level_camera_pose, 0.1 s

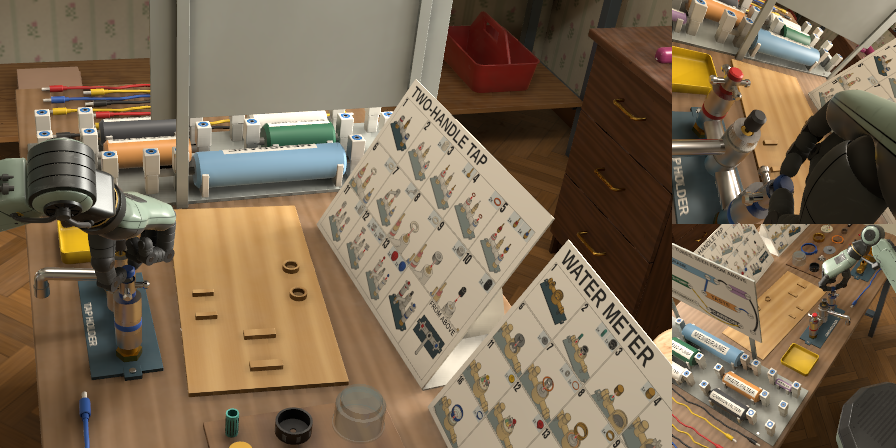R -199 788 1036, 2 100 5, 47 -5 88, 5, tips 23 38 128, 25 71 131, 8 53 80, -14 50 71. Base. Camera 929, 5 55 83, 100 -9 0
R450697509502600505547495588005t500500500i500500500m500500500r500500500 B500500500

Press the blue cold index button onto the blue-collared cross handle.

R450698509502600505547495588000t500503499i500497499
